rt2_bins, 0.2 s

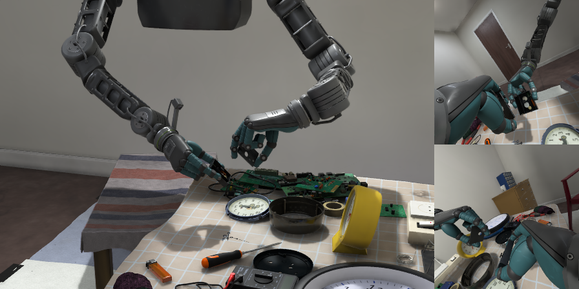R 536 249 119, -16 87 -48, 98 20 3, 34, tips 15 12 124, 15 78 126, 7 45 63, -10 43 56. L 547 320 162, 12 -39 -92, -38 83 -40, 25, tips 16 -19 124, 16 -72 125, 6 -45 63, -11 -43 56. Base. Camera 1736 636 582, -91 -29 -30, -31 95 0

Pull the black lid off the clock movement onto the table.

0 130 123 117 113 127 127 204 128 127 128 128 129 128 128 128 128 128 128 128 136 134 119 145 124 151 229 128 128 128 128 128 128 128 128 129 128 128 128 128 128 128
